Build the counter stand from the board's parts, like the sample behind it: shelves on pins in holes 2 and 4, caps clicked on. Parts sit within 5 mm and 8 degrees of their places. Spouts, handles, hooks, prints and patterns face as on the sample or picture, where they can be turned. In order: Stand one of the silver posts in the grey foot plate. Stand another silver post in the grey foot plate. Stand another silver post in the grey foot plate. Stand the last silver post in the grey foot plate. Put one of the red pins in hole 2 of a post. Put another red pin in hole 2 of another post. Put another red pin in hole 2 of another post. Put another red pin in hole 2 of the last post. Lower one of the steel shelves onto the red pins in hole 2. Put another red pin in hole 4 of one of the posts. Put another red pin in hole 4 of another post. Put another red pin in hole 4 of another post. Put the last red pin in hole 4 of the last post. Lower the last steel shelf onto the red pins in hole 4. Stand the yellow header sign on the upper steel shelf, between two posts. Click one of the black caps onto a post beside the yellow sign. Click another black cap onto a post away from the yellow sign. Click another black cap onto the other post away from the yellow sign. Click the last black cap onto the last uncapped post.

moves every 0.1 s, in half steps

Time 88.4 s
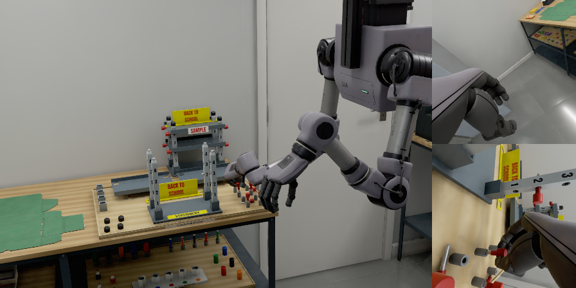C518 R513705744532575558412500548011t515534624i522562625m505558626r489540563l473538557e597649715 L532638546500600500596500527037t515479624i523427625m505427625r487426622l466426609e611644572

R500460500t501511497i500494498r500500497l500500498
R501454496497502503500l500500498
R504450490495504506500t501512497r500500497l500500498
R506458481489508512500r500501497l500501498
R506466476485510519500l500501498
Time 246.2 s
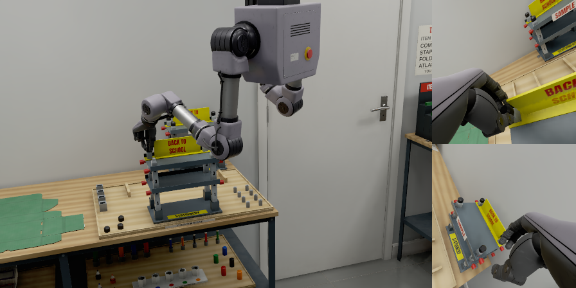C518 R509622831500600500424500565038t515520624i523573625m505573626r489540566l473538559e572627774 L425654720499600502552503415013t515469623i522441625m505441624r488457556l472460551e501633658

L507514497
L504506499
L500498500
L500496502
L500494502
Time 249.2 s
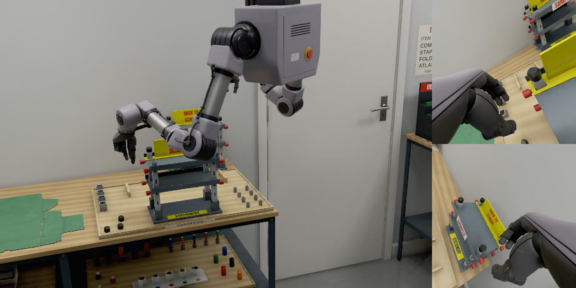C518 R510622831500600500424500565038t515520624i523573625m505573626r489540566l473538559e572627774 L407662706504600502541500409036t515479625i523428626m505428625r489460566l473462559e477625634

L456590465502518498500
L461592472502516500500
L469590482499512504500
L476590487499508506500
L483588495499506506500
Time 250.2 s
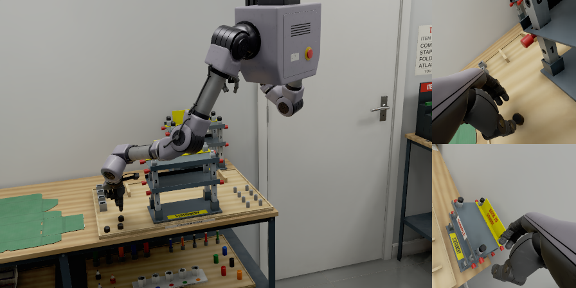C518 R510622831500600500424500565038t515520624i523573625m505573626r489540566l473538559e571627774 L395706699501600501527501404036t515479625i523428626m505428625r489460566l473462559e467624650

L498522502
L500510498
L500502498500500502500
hold
hold
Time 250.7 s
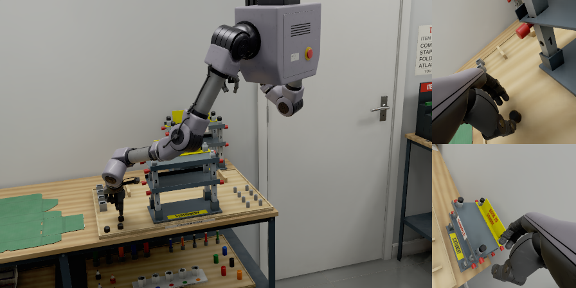C518 R510622831500600500424500565038t515520624i523573625m505573626r489540566l473538559e571627774 L395709699500600500527500404036t515479625i523428626m505428625r489460566l473462559e467624652

L500504500
L500510500
L500518500
L500524500
L500526500
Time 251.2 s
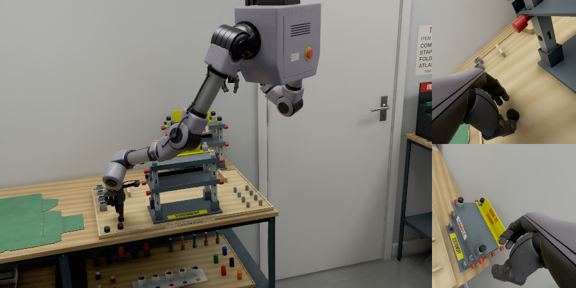C518 R510622831500600500424500565038t515520624i523573625m505573626r489540566l473538559e571627774 L394713699500600500527500404036t515479625i523428626m505428625r489460566l473462559e465623655

L500522500500498500500t500497500i500503500m500502500
L500516500t500494500i499506500m500505500
L500512500500500500500i499506500m500505500
Lt500495500i499506500m500505500
Lt500495500i499507500m500505500
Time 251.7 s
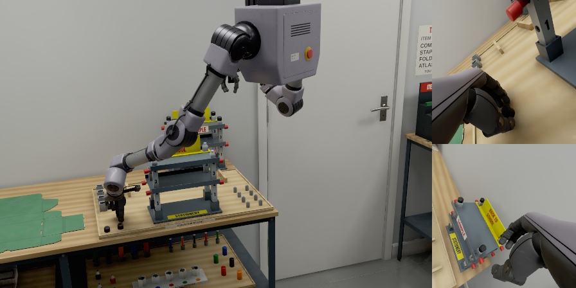C518 R510622831500600500424500565038t515520624i523573625m505573626r489540566l473538559e571627774 L394717699500600500528500404026t515474625i522434626m505432625r489460566l473462559e462622659

Lt500495500i499507500m500505500
Lt500495500i499507500m500505500
Lt500500499i500502499m500505500
Lm500506500
Lt501489497i499508497m500503498
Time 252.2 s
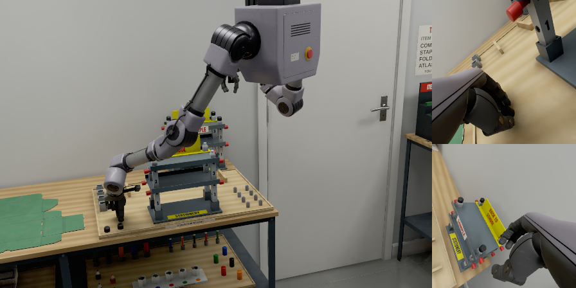C518 R510622831500600500424500565038t515520624i523573625m505573626r489540566l473538559e571627774 L394717699500600500528500404018t514473625i522439626m505440626r489460566l473462559e462622659

Lt503473492i499514496m500508495r500500497l500500498
L500496500t504467489i499517495m500511494
L500490500t504470489m500512494r500500497l500500497
L500480498i499518493r500500497
L501466496m500513494l500500498
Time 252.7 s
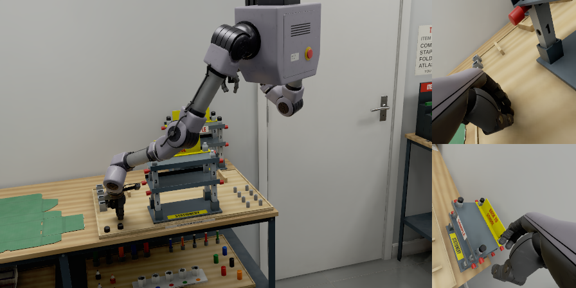C518 R510622831500600500424500565038t515520624i523573625m505573626r489540566l473538559e572627774 L394714699500600500528500404014t514469624i522440626m505439625r489460562l473462556e464623656

L503448494502500498500r500500497l500500498
L510432492506502499500t505470487i498519492m500514493r500499497l500500498
L517416487506502499500t505466485i498520492m500515492l500499498
L525406484504500499500t506463482i498522490m500517491r500499498l500499498
L532402490500496502500t506462481i498523490m500518491r500499498l500499498
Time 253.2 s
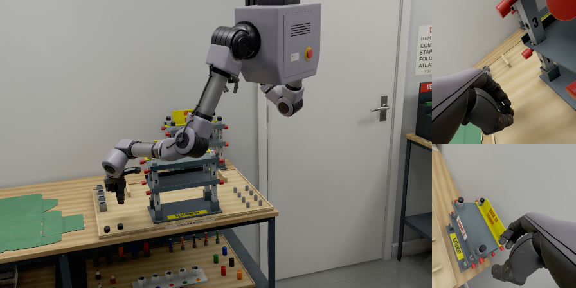C518 R510622831500600500424500565038t515520624i523573625m505573626r489540566l473538559e572627774 L398695696500600503528503404014t514469624i522440626m505439625r488459558l473461553e472624638

L538400495491494502500l500499498
L541398498485490503500r500499499
L543402498481486504500
L549402499483486505500
L553406500489486502500
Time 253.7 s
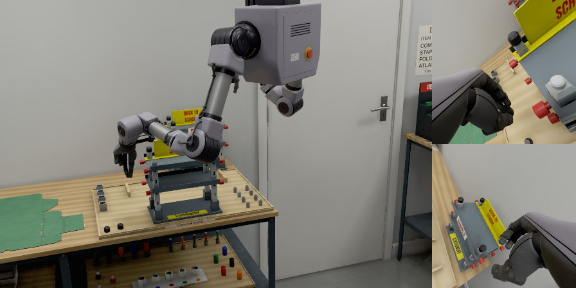C518 R510622831500600500424500565038t515520624i523573625m505573626r489540566l473538559e572627774 L410667695496599490537492407014t514468624i522440626m505439625r488458556l472460551e482624627

L558416497498486500500
L568422497509486498500
L570444495513486494500
L566464496515486495500
L553480500513490496500
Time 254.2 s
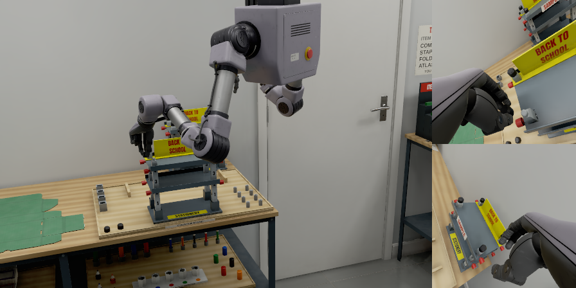C518 R510622831500600500424500565038t515520624i523573625m505573626r489540566l473538559e572627774 L427649694498600497549498413014t514468624i522440626m505439625r488458556l472460551e489619614

L532494502507494497500
L516500503503496496500
hold
hold
hold
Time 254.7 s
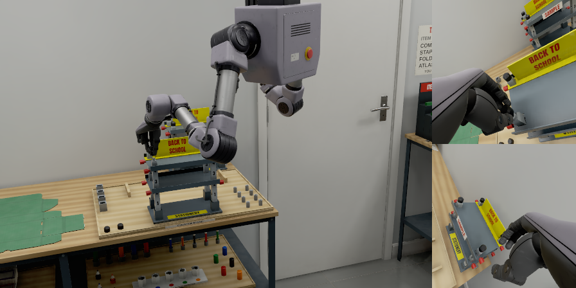C518 R510622831500600500424500565038t515520624i523573625m505573626r489540566l473538559e572627774 L432648695500600500552500415014t514468624i522440626m505439625r488458556l472460551e494620613

L500500500t508462481m500518490r500499499
L500500498502500500500
L500502498
L500504498507500497500
L500506498511500496500
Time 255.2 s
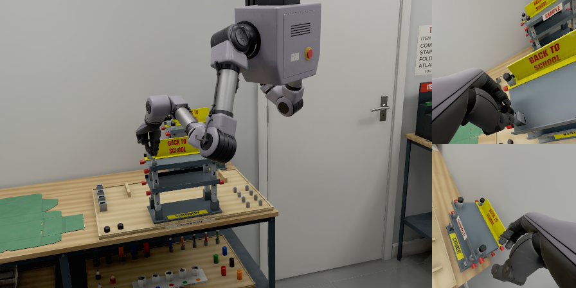C518 R510622831500600500424500565038t515520624i523573625m505573626r489540566l473538559e572627774 L432649695501600503552502415013t515468624i522440626m505440625r488457555l472460551e493617609

L501508494511500496500
L503510496509500498500
L500510498504500499500
L500512500
L500512500
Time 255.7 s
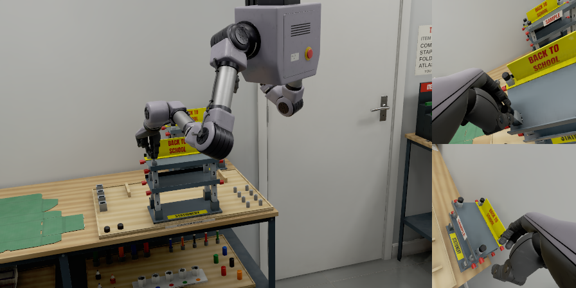C518 R510622831500600500424500565038t515520624i523573625m505573626r489540566l473538559e572627774 L433651694503600509552506415013t515468624i522440626m505440625r488457555l472460551e491613604

L500508500t505462482i498524489m500517491
L500504500
hold
hold
hold
